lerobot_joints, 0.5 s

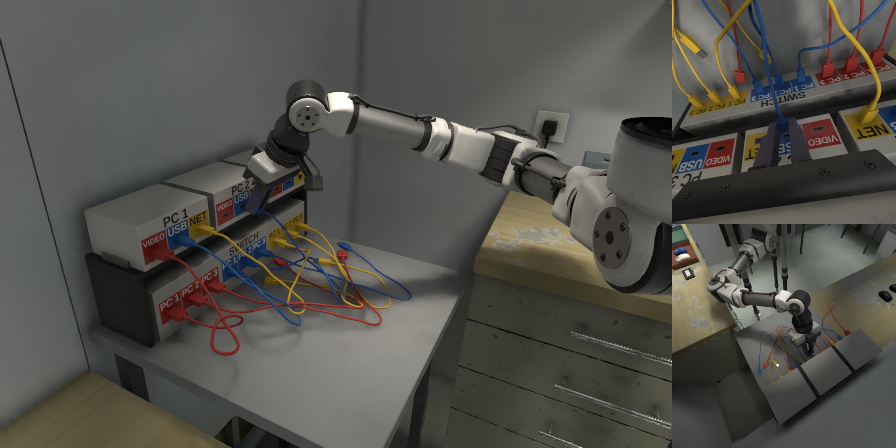R joints 53 84 -77 104 68 -81 38, 845 0 177, 49 9 -87, -19 98 0, 15. Torso joints 632. Base. Camera 250 507 502, 56 -71 -43, -77 -63 3
{"j1.pos": 52.9, "j2.pos": 83.9, "j3.pos": -76.6, "j4.pos": 103.9, "j5.pos": 68.5, "j6.pos": -80.9, "j7.pos": 38.2, "grip.pos": 13, "t1.pos": 632.0, "forward.pos": 0.0, "left.pos": 0.0, "turn_left.pos": 0.0}

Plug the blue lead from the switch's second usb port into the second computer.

{"j1.pos": 50.9, "j2.pos": 84.2, "j3.pos": -77.3, "j4.pos": 100.5, "j5.pos": 67.9, "j6.pos": -79.2, "j7.pos": 37.2, "grip.pos": 0, "t1.pos": 632.0, "forward.pos": -0.1, "left.pos": 0.0, "turn_left.pos": 0.0}
